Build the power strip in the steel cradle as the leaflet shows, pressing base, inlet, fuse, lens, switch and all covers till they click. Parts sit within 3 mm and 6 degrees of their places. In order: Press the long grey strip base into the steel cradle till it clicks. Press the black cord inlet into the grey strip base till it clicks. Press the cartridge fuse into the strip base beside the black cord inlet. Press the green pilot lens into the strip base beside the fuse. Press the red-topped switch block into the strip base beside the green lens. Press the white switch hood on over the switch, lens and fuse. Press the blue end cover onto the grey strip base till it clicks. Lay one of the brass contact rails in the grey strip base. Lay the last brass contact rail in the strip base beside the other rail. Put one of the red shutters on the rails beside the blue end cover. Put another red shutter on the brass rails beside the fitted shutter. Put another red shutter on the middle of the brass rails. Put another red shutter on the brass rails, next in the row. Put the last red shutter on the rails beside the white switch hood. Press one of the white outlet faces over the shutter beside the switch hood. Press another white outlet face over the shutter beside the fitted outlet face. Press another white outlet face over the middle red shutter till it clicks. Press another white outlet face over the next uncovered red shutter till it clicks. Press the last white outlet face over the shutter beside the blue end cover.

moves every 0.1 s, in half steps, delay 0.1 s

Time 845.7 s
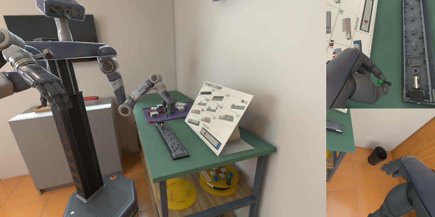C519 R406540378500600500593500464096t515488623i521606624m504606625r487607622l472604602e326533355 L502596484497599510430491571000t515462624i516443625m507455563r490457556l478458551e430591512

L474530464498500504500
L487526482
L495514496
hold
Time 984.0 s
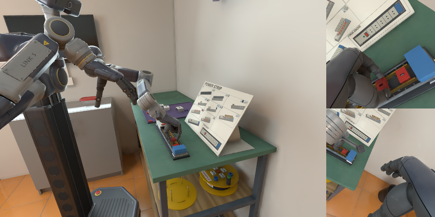C519 R459540373500600500599500517096t515488623i521606624m504606625r487607622l472604602e402533313 L507606424500600501404500473011t515471624i515436625m506455563r490457556l478459551e471540494

hold
hold
hold
Lt500493499i501506499
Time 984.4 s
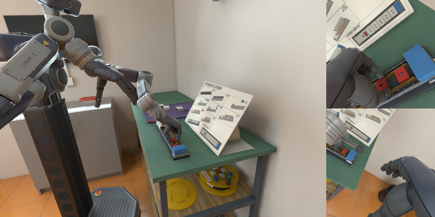C519 R459540373500600500599500517096t515488623i521606624m504606625r487607622l472604602e402533313 L507607424500600501404500473011t515471624i515436625m506455563r490457556l478459551e471540493

Lt499500500i500501500
Lt500501500i500498500
Lt500503500i500498500
Lt501504500i500496500
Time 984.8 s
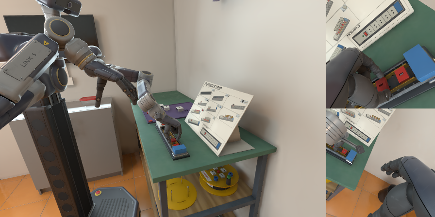C519 R459540373500600500599500517096t515488623i521606624m504606625r487607622l472604602e402533313 L507607424500600501404500473014t514473625i515434625m506455563r490457556l478459551e471540493

Lt500504500i500496500m500501503r500501502l500501501
Lm500501507r500500504l501503503
Lm500502507r500501503l500502505
Lt500501500i500499500m500500506r500502506
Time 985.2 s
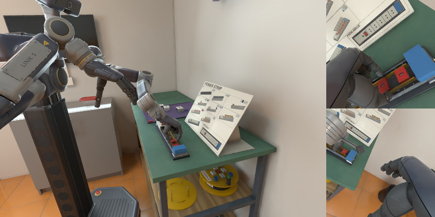C519 R459540373500600500599500517096t515488623i521606624m504606625r487607622l472604602e402533313 L507607424500600501404500473019t515477625i515429625m506457569r490458559l479461554e471540493

Lm500500502l500500502
L497492507m500500502r500500503l500499503
L493478515m500500502r500500502
L489472523499496498500r500500502l501500502
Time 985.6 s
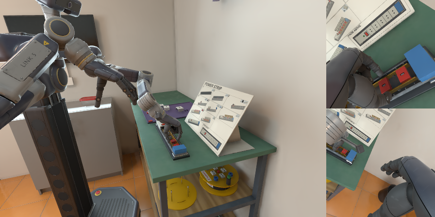C519 R459540373500600500599500517096t515488623i521606624m504606625r487607622l472604602e402533313 L507606425500600501404500473020t515478625i515429626m506457572r490459563l478461557e471540494

L484476529m500500502l501500501
L487484526502496499500r500500502l501500501
L493492515l500500501e502492506
Le503492500
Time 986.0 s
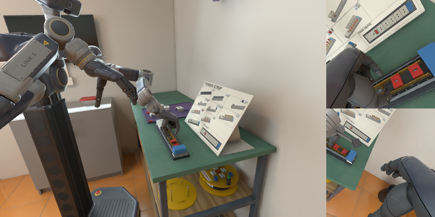C519 R459540374500600500599500517096t515488623i521606624m504606625r487607622l472604602e402533313 L505601430501600501404501470020t515478625i515428626m507457574r490459566l479460559e471538499

hold
hold
L498498501
Lt501500500
Lt515494500i500489500m499498504r500501501
